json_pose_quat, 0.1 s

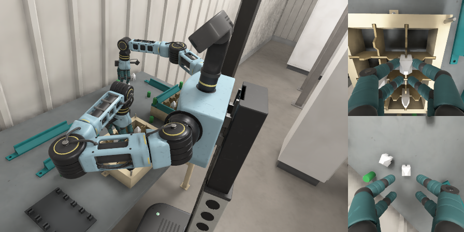R 584 -414 95, 0 0 -100, -67 74 0, 37, tips 19 -27 131, 19 27 131, -19 27 131, -19 -27 131. L 339 54 107, 0 -1 -100, 97 -23 0, 19, tips 19 17 131, 19 -18 131, -19 -12 129, -19 11 129. Base. Camera -6 696 760, 17 -80 -57, -93 -32 17
{"right": {"position": [0.584, -0.414, 0.095], "rotation": [0.000, -0.360, 0.933, 0.002], "gripper": 0.037, "thumb": [0.019, -0.027, 0.131], "index": [0.019, 0.027, 0.131], "middle": [-0.019, 0.027, 0.131], "ring": [-0.019, -0.027, 0.131]}, "left": {"position": [0.339, 0.054, 0.107], "rotation": [0.003, 0.784, 0.620, -0.001], "gripper": 0.019, "thumb": [0.019, 0.017, 0.131], "index": [0.019, -0.018, 0.131], "middle": [-0.019, -0.012, 0.129], "ring": [-0.019, 0.011, 0.129]}, "base": [0.000, 0.000, 0.000]}

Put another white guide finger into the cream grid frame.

{"right": {"position": [0.583, -0.413, 0.078], "gripper": 0.038, "middle": [-0.019, 0.026, 0.131]}, "left": {"position": [0.340, 0.055, 0.100], "rotation": [0.013, 0.781, 0.624, -0.011], "gripper": 0.003, "thumb": [0.019, 0.010, 0.129], "index": [0.019, -0.008, 0.128], "middle": [-0.019, -0.010, 0.128], "ring": [-0.019, 0.009, 0.128]}, "base": [0.000, 0.000, 0.001]}
